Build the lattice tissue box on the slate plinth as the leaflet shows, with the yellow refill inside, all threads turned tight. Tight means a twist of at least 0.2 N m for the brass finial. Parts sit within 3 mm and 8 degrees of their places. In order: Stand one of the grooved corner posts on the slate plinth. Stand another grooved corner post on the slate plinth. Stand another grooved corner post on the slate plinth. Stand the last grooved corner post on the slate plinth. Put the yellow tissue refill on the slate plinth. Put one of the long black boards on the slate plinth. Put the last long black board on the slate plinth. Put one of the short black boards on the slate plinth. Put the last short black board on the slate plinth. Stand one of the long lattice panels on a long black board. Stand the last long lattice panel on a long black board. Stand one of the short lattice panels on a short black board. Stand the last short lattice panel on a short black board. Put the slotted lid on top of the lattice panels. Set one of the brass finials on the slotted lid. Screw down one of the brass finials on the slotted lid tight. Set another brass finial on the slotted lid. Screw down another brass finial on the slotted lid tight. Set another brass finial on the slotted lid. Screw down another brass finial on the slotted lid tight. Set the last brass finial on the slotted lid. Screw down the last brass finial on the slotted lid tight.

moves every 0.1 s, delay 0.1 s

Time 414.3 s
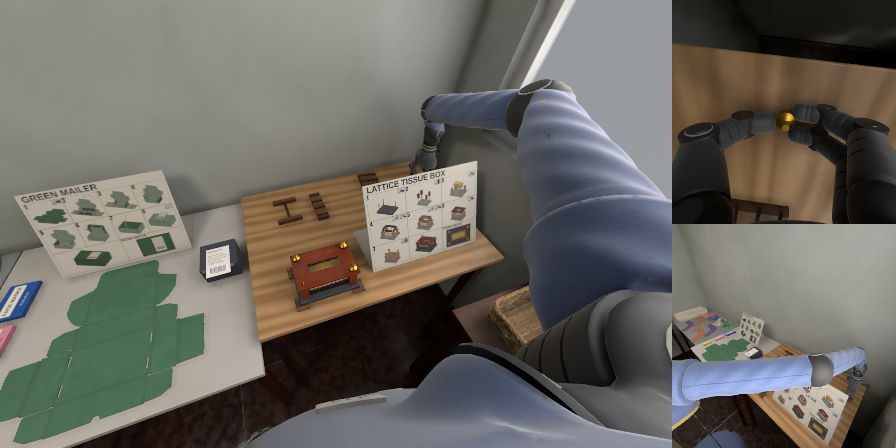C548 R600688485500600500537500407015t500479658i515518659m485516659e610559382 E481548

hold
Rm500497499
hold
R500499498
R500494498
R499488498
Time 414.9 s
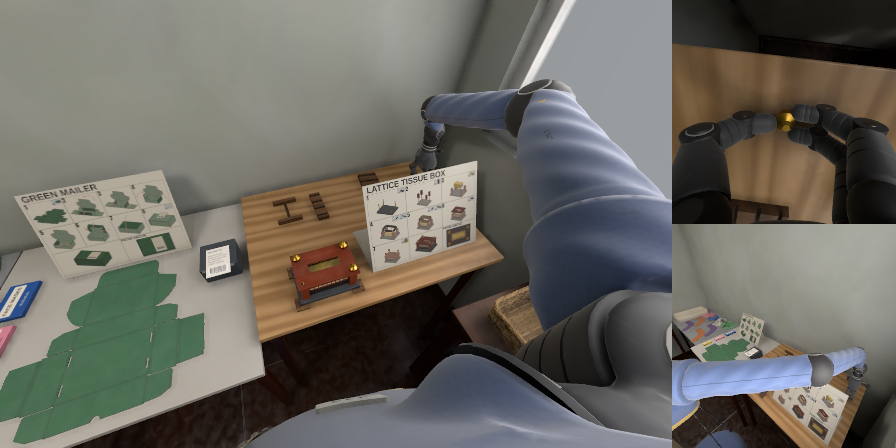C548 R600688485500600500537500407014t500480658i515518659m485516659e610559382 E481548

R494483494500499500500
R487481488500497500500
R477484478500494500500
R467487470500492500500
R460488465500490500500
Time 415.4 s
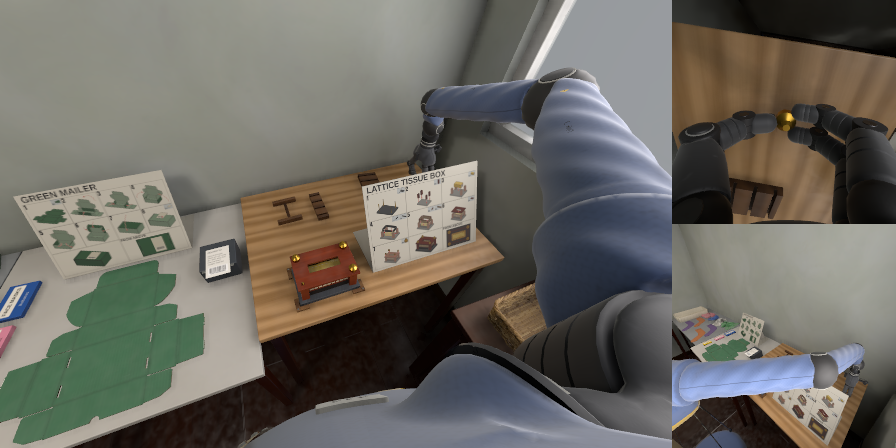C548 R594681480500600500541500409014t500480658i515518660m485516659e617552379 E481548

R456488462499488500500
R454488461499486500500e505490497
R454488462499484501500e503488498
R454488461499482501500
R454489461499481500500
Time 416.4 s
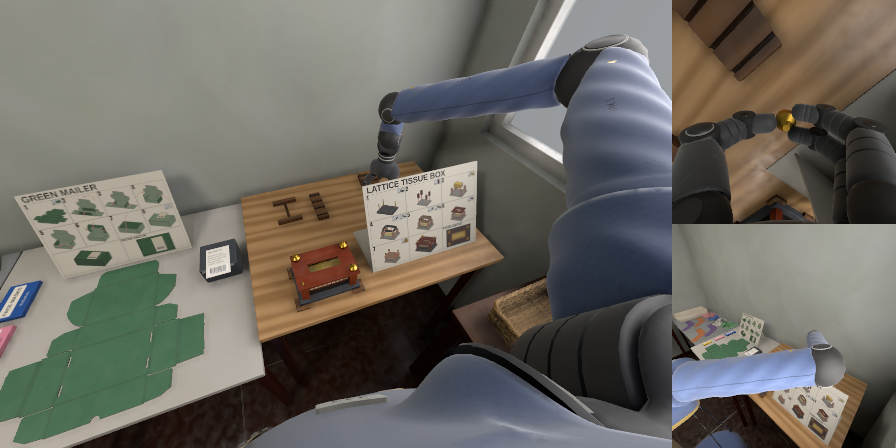C548 R545670439501600501590500455014t500480658i515518660m485516659e622538376 E481548

R455490465499466500500
R458490468500465500500
R462491470499465500500e479488508
R465492470499465500500e477488508
R468491472499465500500e479491507
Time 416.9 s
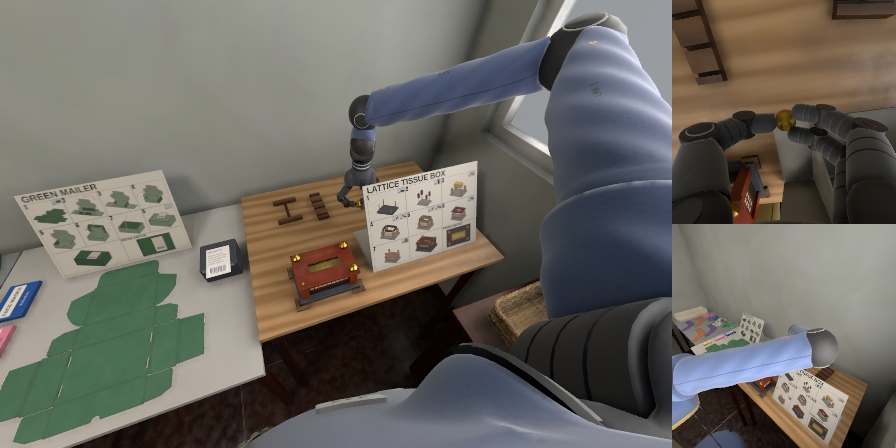C548 R522666421500600501598499519014t500480658i515518660m485516659e611532381 E481548

R471491472499465501500e482491505
R474492471499465501500e483490504
R477492468500465500500t500504499i500495497e483491504
R478491464500465500500e485490503
R479491456499467500500e488489502
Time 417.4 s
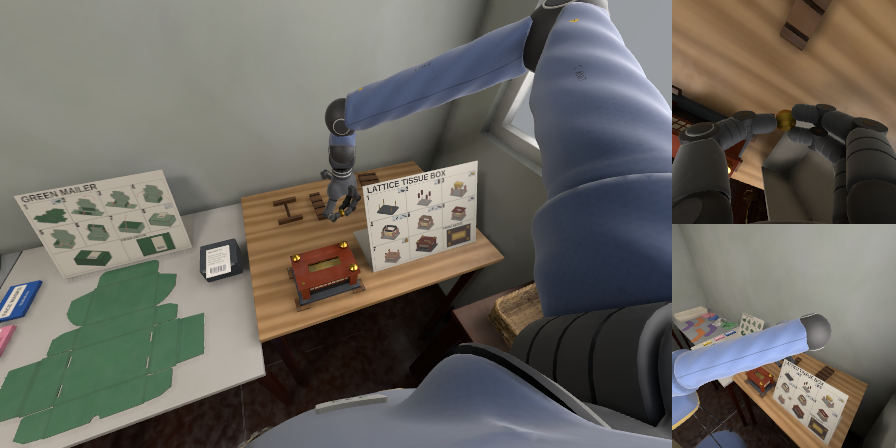C548 R507662405500600501564499577014t500480658i515518660m485516659e600525383 E481548

R481490448499470500500e487491502
R483491444499474500500e486491502
R484494442499479500500
R483497442499482500500
R482498442499482500500
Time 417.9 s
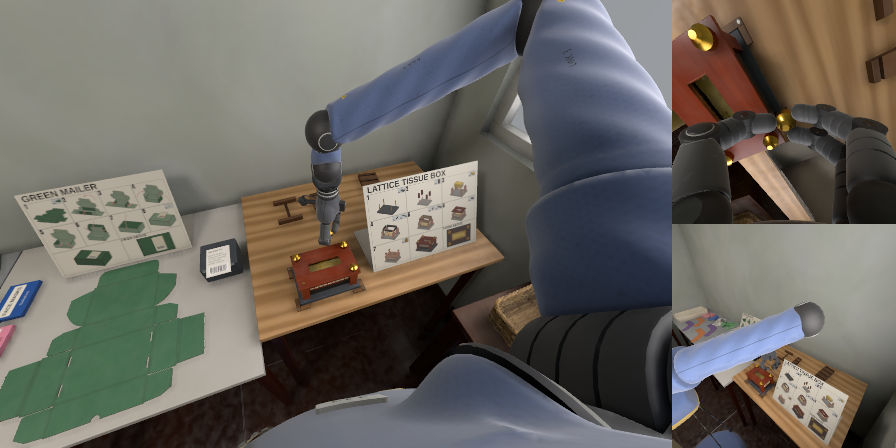C548 R496657374500600501511499599014t500480658i515518660m485516659e587518386 E481548

R482501445499482500500e470501507
R481502448499481500500e466502507
R482503455499482500500e467503506
R485503463499485500500e471504504
R489502474500489500500
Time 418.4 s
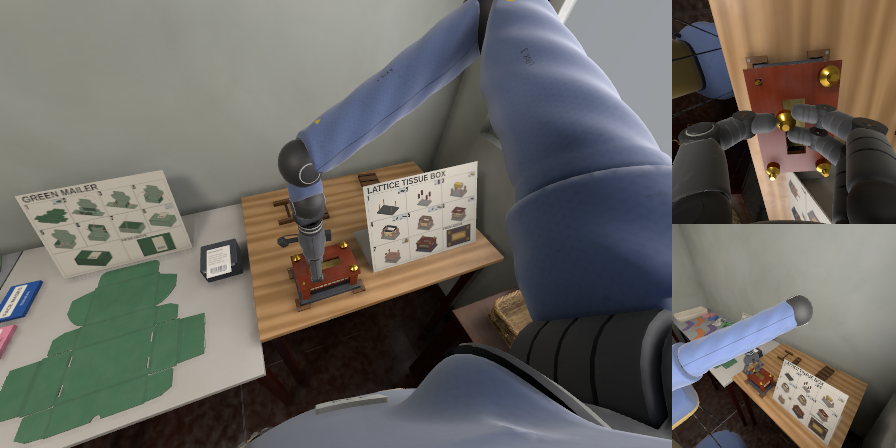C548 R488659349500600501479500598014t500480658i515518660m485516659e571519389 E481548

R493501482500493500500
R497500491499497501500
R499499497
hold
hold
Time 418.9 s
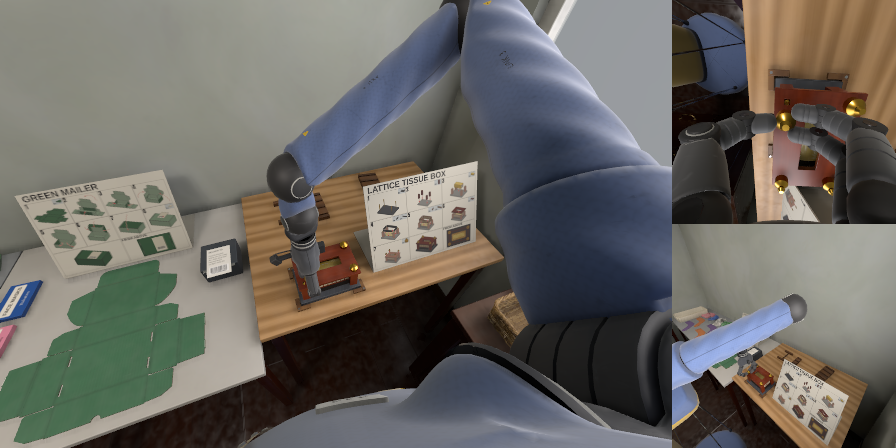C548 R485660341500600500468500595014t500480658i515518660m485516659e564520389 E481548

hold
hold
hold
hold
hold
hold
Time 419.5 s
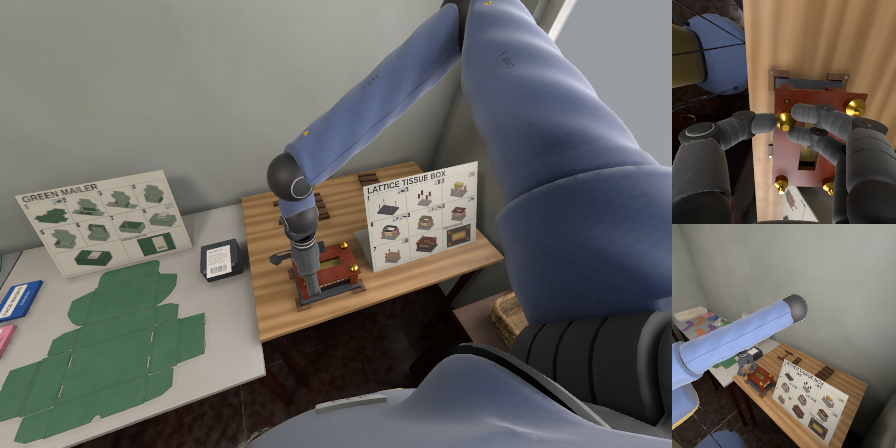C548 R485660341499600500468500595014t500480658i515518660m485516659e564520389 E481548

R499500499
hold
hold
hold
R495499498
R491501497500500501500
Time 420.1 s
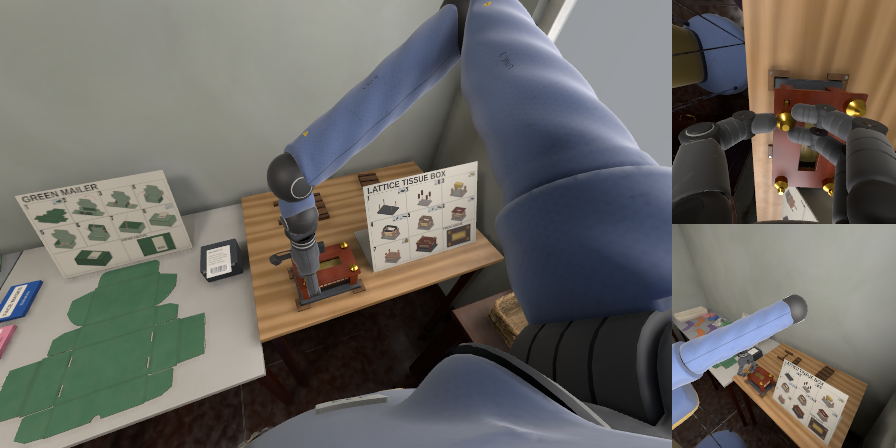C548 R484661341499600500468500595014t500480658i515518660m485516659e563520389 E481548

R490503497499500502500
R492503497
R496503497500500501500
R498504498
R499504499
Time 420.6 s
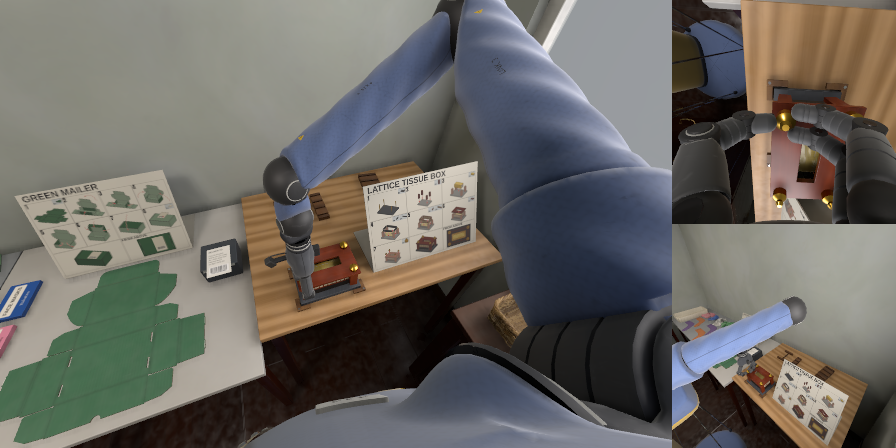C548 R481663340497600499468500595014t500480658i515518660m485516659e562523390 E481548

R500503499
R499502499
hold
hold
hold
R499500499500520500500e502502500
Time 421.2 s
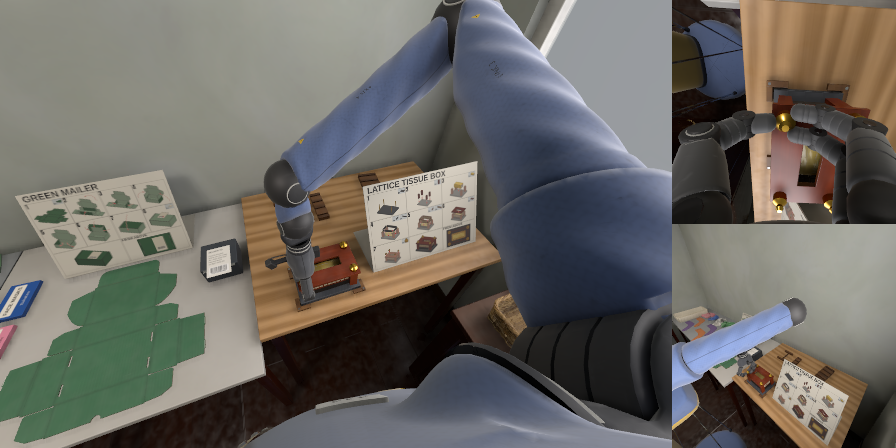C548 R481664340497600499468500595014t500480658i515517659m485515659e561524391 E481548

R499500499500539500500
R499500499500545500500
R499500498500545500500e499506500
R499500498500545499500
R498500499500546499500
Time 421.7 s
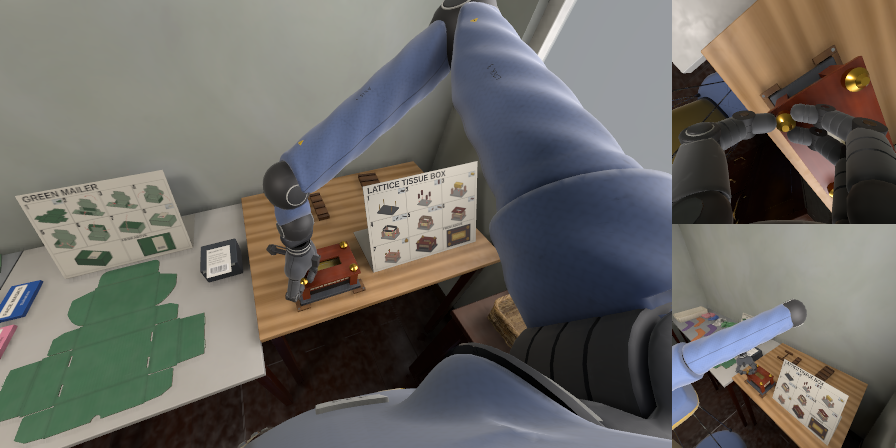C548 R480664340497600501538500592014t500480658i515517659m485515659e561526391 E481548

R498500499501546500500e498506501
R499500499501546500500
R499500499500546500500e497505500
R498500499500546500500
R498500499500547500500
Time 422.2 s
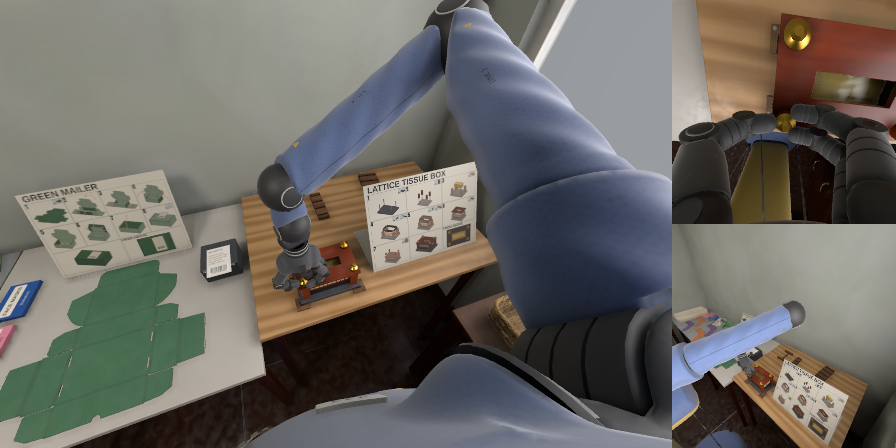C548 R480664340499600503595500530014t500480658i515517659m485515659e559528391 E481548

R499500499500547499500e498505501
R499500499500546499500
R498500499500546500500
R499500499500547500500e501506500
R499500499500547500500
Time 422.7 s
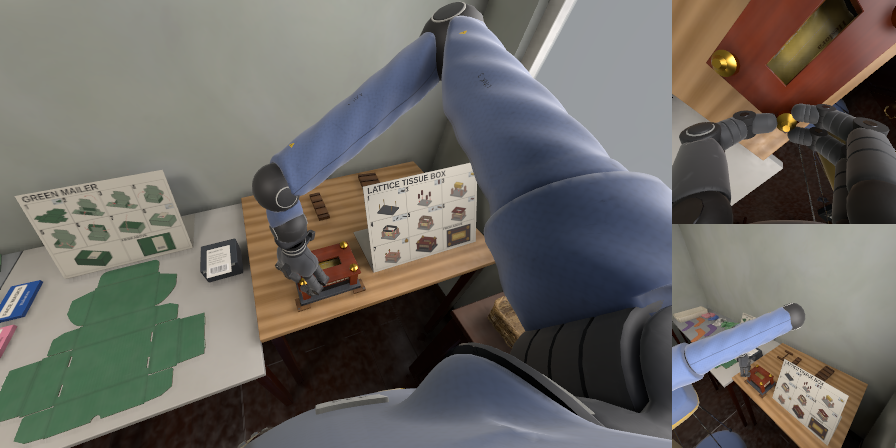C548 R480664340501600503583500445014t500480658i515518659m485516659e558531392 E481548

R499500499500548500500
R499500499500548499500e505507501
R499500499500548499500
R499499499501548500500
R499499499501548500500e508507501
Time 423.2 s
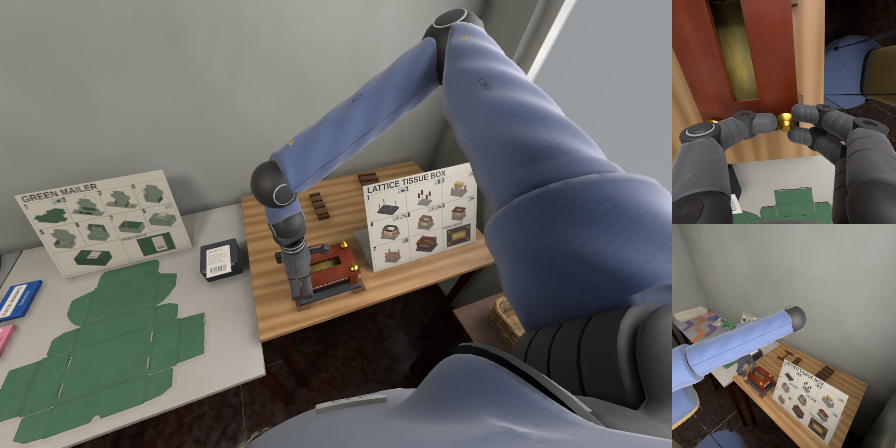C548 R480664341503600500507500400014t500480658i515518659m485515659e559533392 E481548

R499500499500548500500
R499500499500548500500e509508500
R499500499500549500500
R499500499500548500500
R499499499500548500500i500496499e512509500
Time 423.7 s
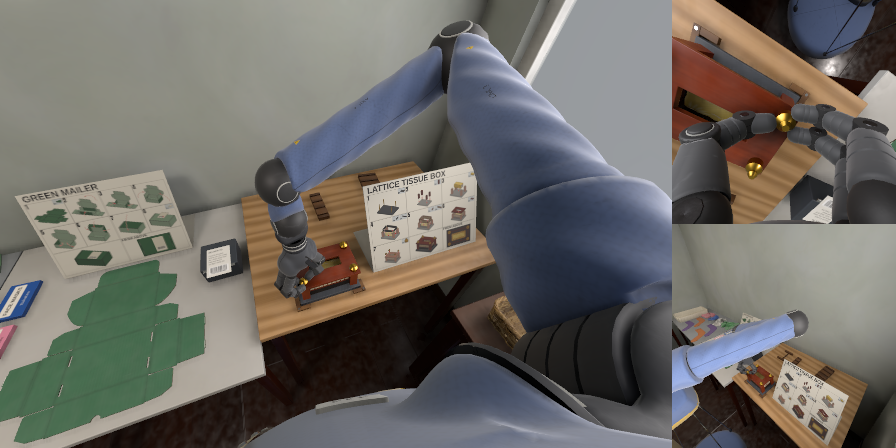C548 R481665341502600498424500435014t500480658i515517659m485515659e563537392 E481548

R499499499500548500500
R499500499500547500500e509507499
R499500499500547500500
R499499499500547500500
R499500499500546500500e507507499
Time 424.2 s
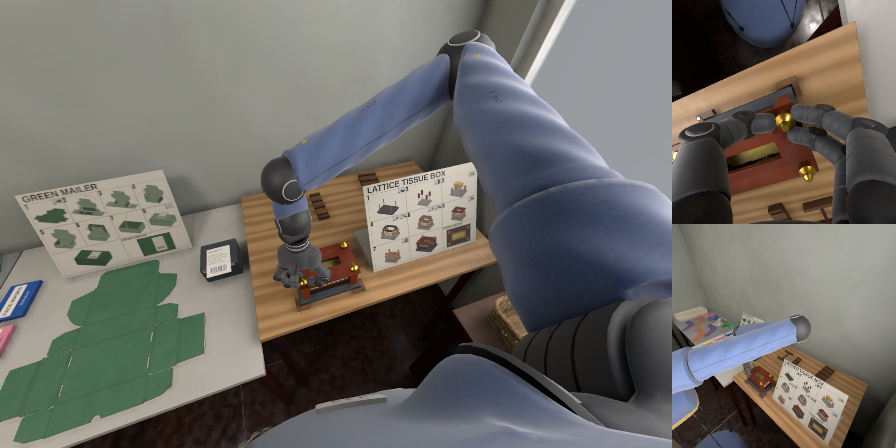C548 R481664340499600497402500520014t500480658i515517659m485515659e568541393 E481548

R499500499500544499500
R499499499500528499500
R499500499500510500500
hold
Rt500505497i500497499
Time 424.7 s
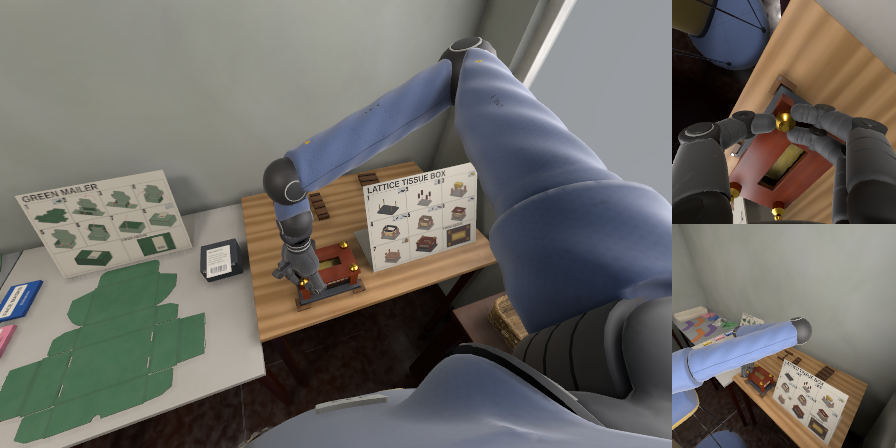C548 R481664340498600498424500566014t500480658i515517659m485515659e569544393 E481548

Rt500504498i500498500
R499498499502500499500t500502499i500499500m500499500e495493500
R499497498503498498500t500499500i500501500m500501500e486481500
R499497498502485498500t500498501i500502500m500502500e486476499
R499497499501470499500t500496500i500503499m500503499
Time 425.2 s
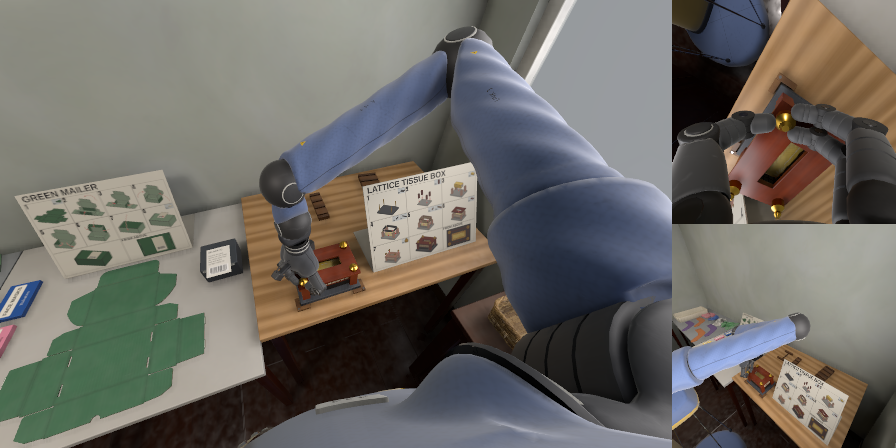C548 R481664340500600500422500562016t500479658i515518660m485516660e566540392 E481548

R500498500500462500500i500503500m500503500e502491499
R501498500500458500500i500502500
R500498500500455500500m500504500
R499498500500455500500t500501500i500501500m500503500e502496499
R498498500500455500500m500503500
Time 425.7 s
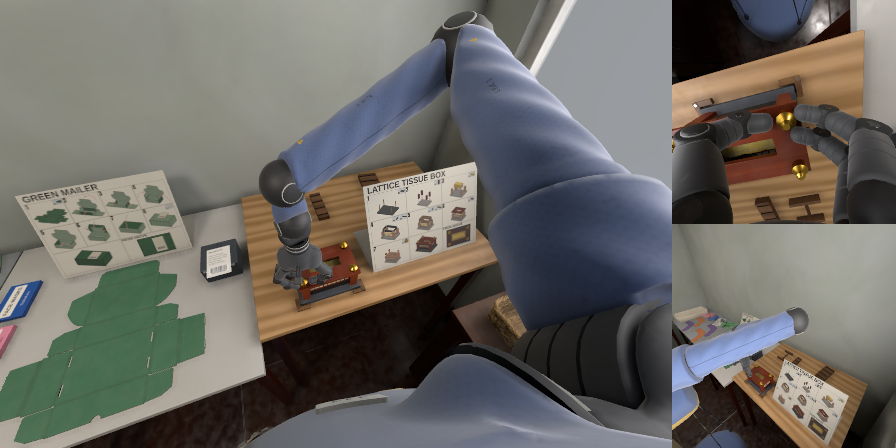C548 R481664340500600500401500489023t500475658i515521659m485520659e564534392 E481548

R498499499500455499500i500501501
R498499499500455499500e499495500
R498499500500456500500
R499499499500456500500i500501500e506505501
R499499499500454500500
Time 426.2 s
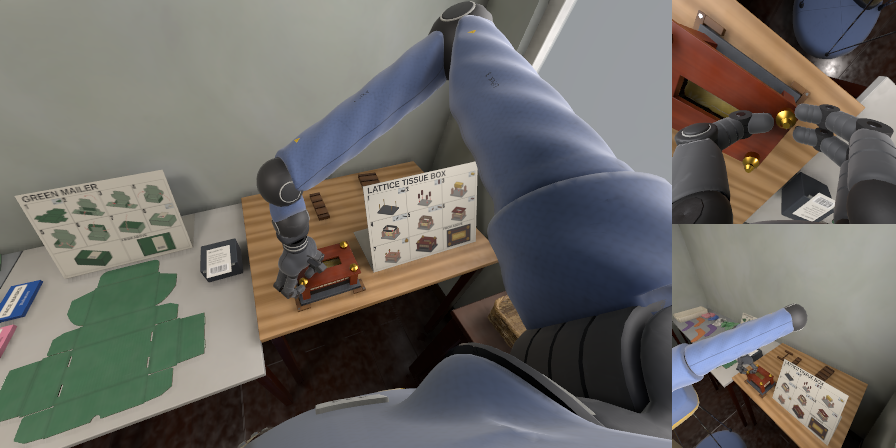C548 R480664341500600500444500417023t500476658i515522660m485522660e562531392 E481548

R498499499500453500500m500500501
R498499498500453500500e501496500
R498499498500453500500
R498498498500453500500e499495499
R499499498500453500500
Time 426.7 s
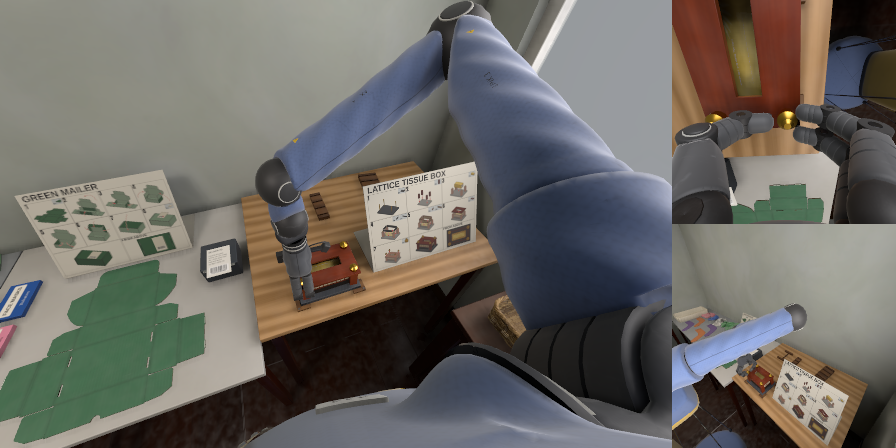C548 R480664341501600500530500405024t500476658i515523660m485522660e561531391 E481548

R499499498500453500500e499495499
R499499497500453500500
R499498497500453500500e499495499
R499499497500453500500
R499499498500452500500e502495500
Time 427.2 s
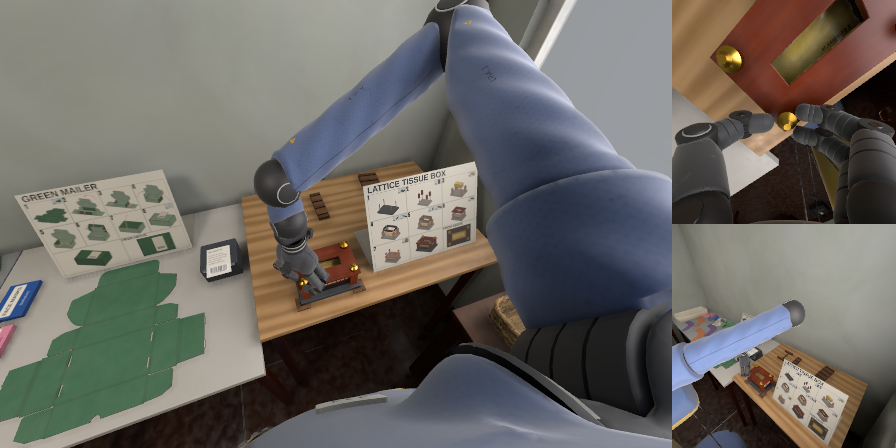C548 R480663340501600500594499466024t500476658i515523660m485522660e558527391 E481548

R500499498500453500500
R500499498500453500500e503495500
R500499498499453500500
R500498498500453500500e502494499
R500499498500453500500
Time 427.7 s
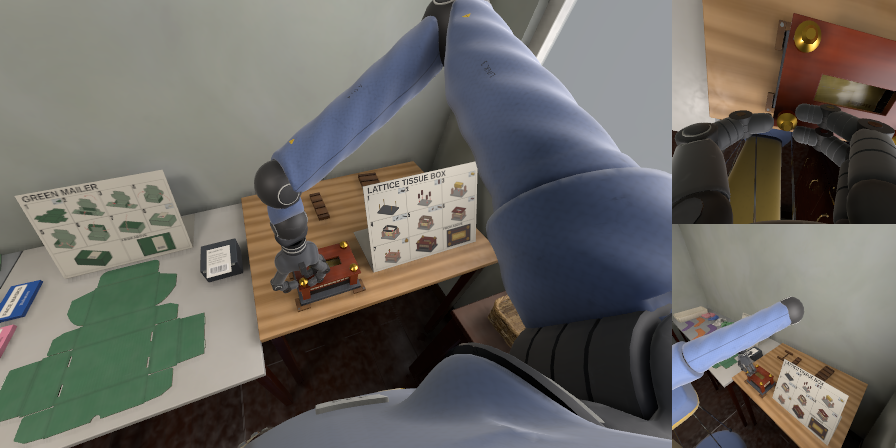C548 R480664340501600500584499554024t500476658i515523660m485522660e557524390 E481548

R501499498500453500500e502495499
R501499498500453500500
R500499498500453500500e503495500
R500499499499453500500
R501498500500455500500e503495499
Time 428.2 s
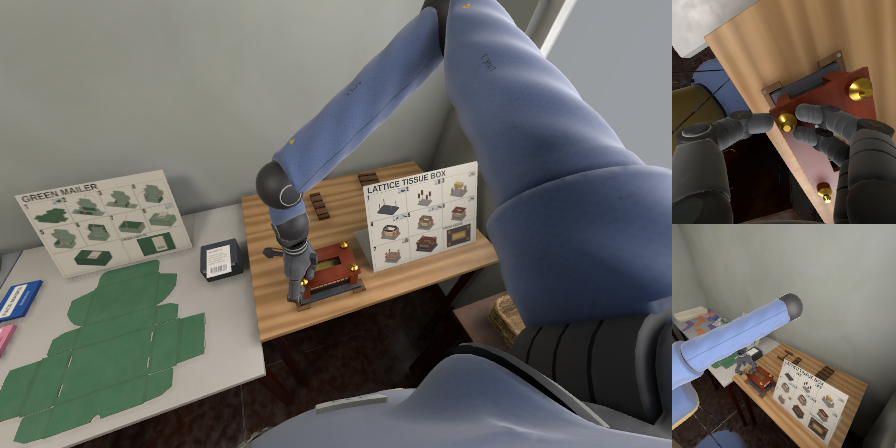C548 R480664339500600500509500600024t500476658i515523660m485522660e556521390 E481548

R501499499500469500500
R500499498500487500500
hold
hold
R499500498t500505500i500495500m500495499
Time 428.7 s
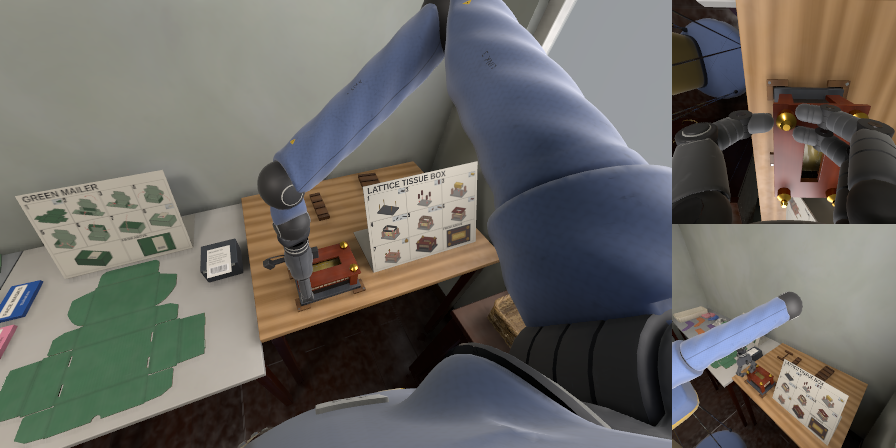C548 R481664339500600500472500596024t500476658i515523660m485522660e556519389 E481548

hold
R500500498i500495500m500495500
R500500498t500499500i500499500m500500501
Rt500500499i500499499m500499499
R499500498500503500500t500502498i500497498m500497498
R499500498500520500500t500504498i500496498m500496498
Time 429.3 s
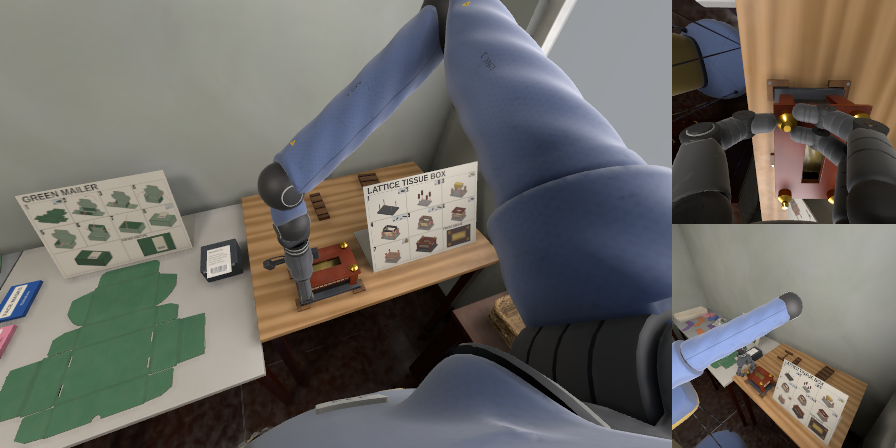C548 R481664339500600500472500596017t500480658i515519660m485519660e555520389 E481548

R499499498500537500500t500502499m500497499e505505501
R499499498500544500500t500502499m500497498
R498499499500546500500t500503499i500496499m500496498
R499499499500547500500i500496498e506506501
R499499499500547499500
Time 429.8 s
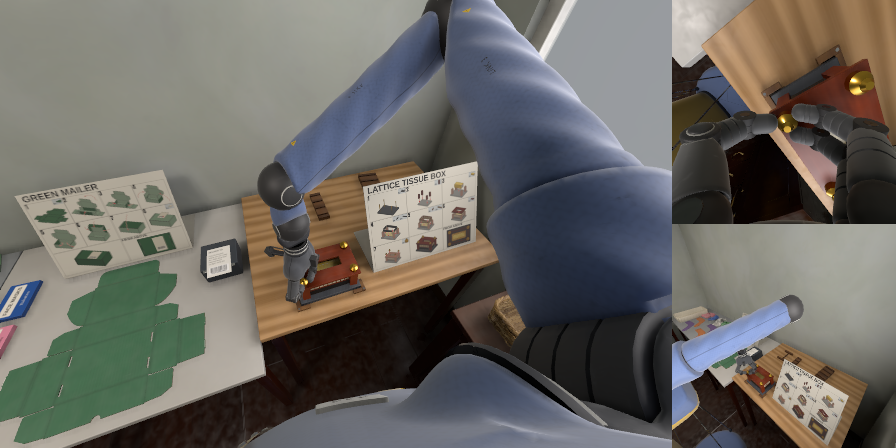C548 R480664339500600500535500594014t500481657i515518659m485518659e557523390 E481548

R499499499500546499500t500505498i500495498m500495498
R499499499501546500500e505507501
R499499499501548500500
R499499499501548500500
R499499499500548500500e506506501
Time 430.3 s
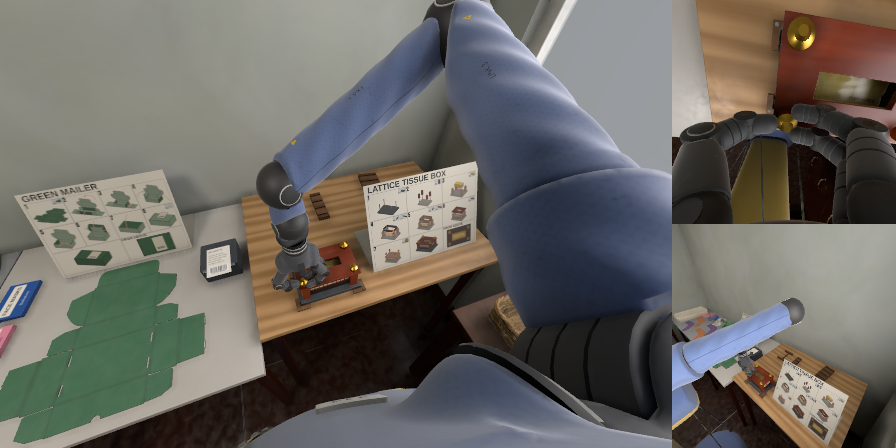C548 R480664339500600500595500531014t500481657i515518659m485517659e558525390 E481548

R499499499500548499500
R499499499500548499500
R500499499501548500500e506507501
R500499499501548500500
R500499498500548499500
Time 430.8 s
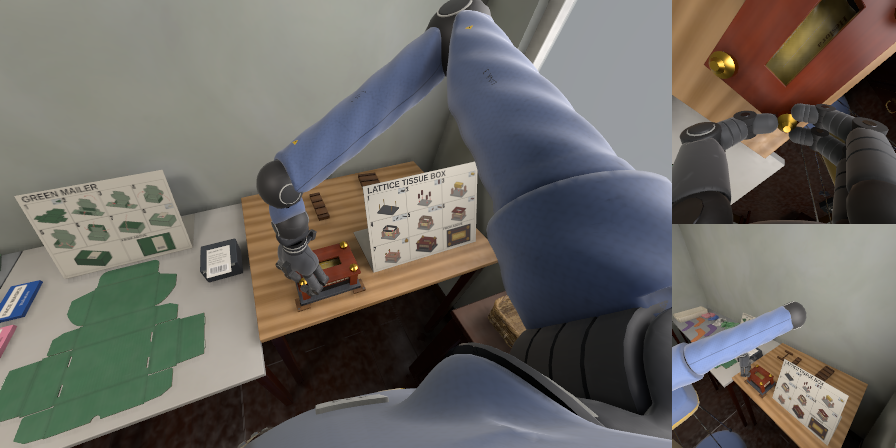C548 R480665340500600500582500443013t500481657i515517659m485517659e560529391 E481548

R500499498500548499500e505506501
R500499498500547500500
R500499498500548500500
R500499498500548499500e505506501
R500499498500547499500
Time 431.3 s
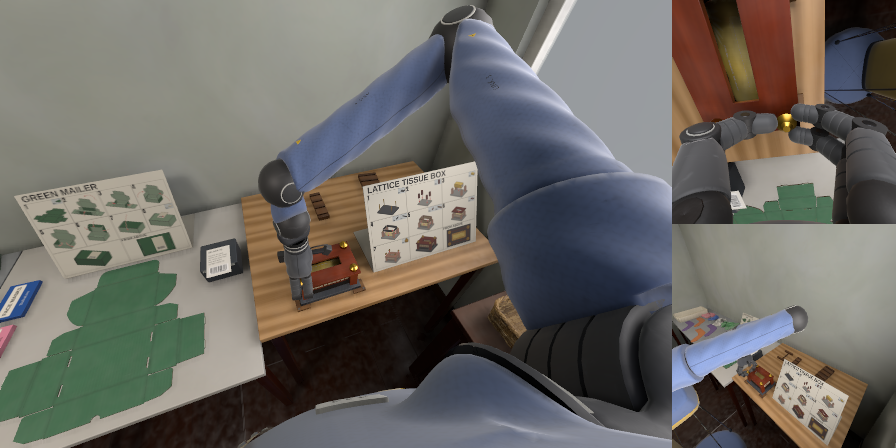C548 R480664341500600500504500400013t500481657i515517659m485517659e563533392 E481548

R500499498501546499500e504505501
R500499498501546500500
R500499498500546500500e506506500
R500499498500546500500
R499499497500545500500
